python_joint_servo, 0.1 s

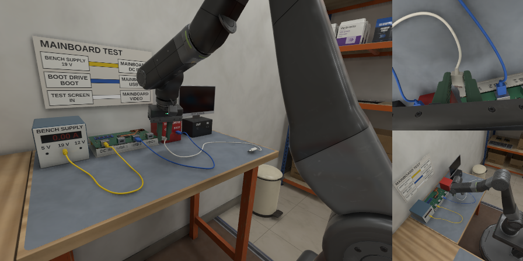R joints -8 35 78 -6 53 23, 641 1 62, 26 -5 -96, 20 98 0, 20. Torso joints 293. Base. Camera 68 310 263, 75 -61 -26, -62 -78 3
arm.servo_j([-0.148, 0.604, 1.362, -0.113, 0.927, 0.408])
arm.gripper.move(0.020)
torso.move(0.293)
base.move(0.000, 0.000, 0.000)

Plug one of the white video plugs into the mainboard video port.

arm.servo_j([-0.162, 0.617, 1.351, -0.087, 0.894, 0.289])
arm.gripper.move(0.012)
